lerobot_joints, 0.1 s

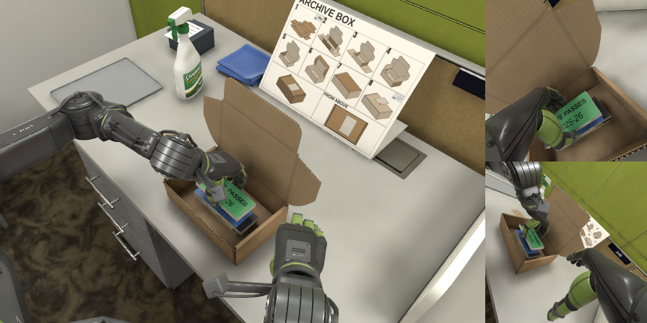R joints 70 56 -45 108 87 -69 1, 506 -190 173, 17 18 -97, 68 69 25, 96, tips 15 -12 123, 21 106 124, 4 106 126, -13 107 122, -28 104 102. L joints 82 21 -74 100 47 -99 78, 532 42 77, 0 1 -100, -99 -16 0, 52, tips 15 -16 124, 21 -83 125, 4 -83 125, -12 -83 122, -27 -79 109. Torso joints 231. Base. Camera 273 -398 781, 37 54 -76, 83 -56 1
{"right_j1.pos": 70.4, "right_j2.pos": 56.5, "right_j3.pos": -44.7, "right_j4.pos": 107.6, "right_j5.pos": 87.3, "right_j6.pos": -69.0, "right_j7.pos": 0.9, "right_grip.pos": 100, "right_thumb_x.pos": 15.4, "right_thumb_y.pos": -12.2, "right_thumb_z.pos": 123.0, "right_index_x.pos": 20.8, "right_index_y.pos": 105.6, "right_index_z.pos": 124.2, "right_middle_x.pos": 4.2, "right_middle_y.pos": 106.5, "right_middle_z.pos": 125.6, "right_ring_x.pos": -12.6, "right_ring_y.pos": 106.9, "right_ring_z.pos": 121.9, "right_little_x.pos": -28.0, "right_little_y.pos": 104.1, "right_little_z.pos": 102.4, "left_j1.pos": 82.1, "left_j2.pos": 20.6, "left_j3.pos": -74.1, "left_j4.pos": 99.6, "left_j5.pos": 46.9, "left_j6.pos": -99.3, "left_j7.pos": 78.4, "left_grip.pos": 54, "left_thumb_x.pos": 14.6, "left_thumb_y.pos": -15.5, "left_thumb_z.pos": 124.3, "left_index_x.pos": 20.7, "left_index_y.pos": -82.6, "left_index_z.pos": 125.4, "left_middle_x.pos": 4.0, "left_middle_y.pos": -82.9, "left_middle_z.pos": 125.4, "left_ring_x.pos": -12.3, "left_ring_y.pos": -83.1, "left_ring_z.pos": 121.6, "left_little_x.pos": -27.5, "left_little_y.pos": -79.0, "left_little_z.pos": 109.1, "t1.pos": 231.3, "forward.pos": 0.0, "left.pos": 0.0, "turn_left.pos": 0.0}

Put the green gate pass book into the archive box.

{"right_j1.pos": 70.5, "right_j2.pos": 56.5, "right_j3.pos": -44.7, "right_j4.pos": 107.6, "right_j5.pos": 87.3, "right_j6.pos": -69.0, "right_j7.pos": 0.9, "right_grip.pos": 100, "right_thumb_x.pos": 15.3, "right_thumb_y.pos": -12.0, "right_thumb_z.pos": 123.3, "right_index_x.pos": 20.7, "right_index_y.pos": 105.6, "right_index_z.pos": 124.3, "right_middle_x.pos": 4.3, "right_middle_y.pos": 106.6, "right_middle_z.pos": 125.7, "right_ring_x.pos": -12.6, "right_ring_y.pos": 107.2, "right_ring_z.pos": 121.8, "right_little_x.pos": -27.8, "right_little_y.pos": 103.6, "right_little_z.pos": 102.5, "left_j1.pos": 79.9, "left_j2.pos": 21.0, "left_j3.pos": -75.8, "left_j4.pos": 100.0, "left_j5.pos": 44.6, "left_j6.pos": -97.4, "left_j7.pos": 79.4, "left_grip.pos": 39, "left_thumb_x.pos": 14.9, "left_thumb_y.pos": -42.1, "left_thumb_z.pos": 118.7, "left_index_x.pos": 20.5, "left_index_y.pos": -67.7, "left_index_z.pos": 123.9, "left_middle_x.pos": 4.7, "left_middle_y.pos": -74.4, "left_middle_z.pos": 124.2, "left_ring_x.pos": -12.0, "left_ring_y.pos": -78.6, "left_ring_z.pos": 121.3, "left_little_x.pos": -27.3, "left_little_y.pos": -79.3, "left_little_z.pos": 109.3, "t1.pos": 230.1, "forward.pos": 0.0, "left.pos": 0.0, "turn_left.pos": 0.0}
